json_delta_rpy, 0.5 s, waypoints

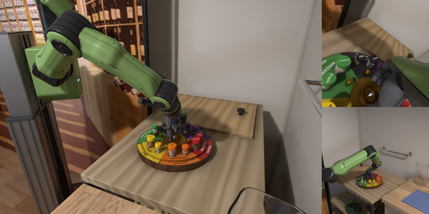R 508 -371 59, 2 1 -100, 62 79 1, 51, tips 15 14 124, 24 80 125, 6 79 126, -10 43 56. Base. Camera 339 -1009 444, 17 91 -38, 98 -19 -2

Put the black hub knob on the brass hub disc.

{"arm": {"position": {"x": 0.1, "y": 0.3, "z": 17.2}, "rotation": {"roll": 1.6, "pitch": 0.4, "yaw": 0.7}, "grip": 0.55, "thumb": {"thumb_x": 0.0, "thumb_y": -1.0, "thumb_z": 0.0}, "index": {"index_x": -1.0, "index_y": 0.0, "index_z": 0.0}, "middle": {"middle_x": 0.0, "middle_y": 1.6, "middle_z": 0.0}, "ring": {"ring_x": 0.1, "ring_y": -2.1, "ring_z": 10.0}}}
